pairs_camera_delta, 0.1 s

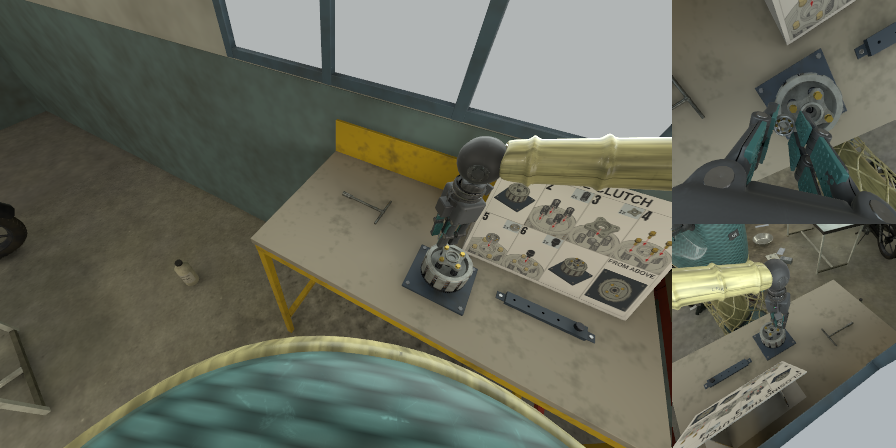R 272 25 712, 0 62 79, 22 77 -60, 25. Base. Camera 729, 0 -63 -77

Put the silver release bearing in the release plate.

position x=+9 y=+26 z=-19 rotation rx=-0.5 ry=-1.0 rz=-1.1 grip=-9
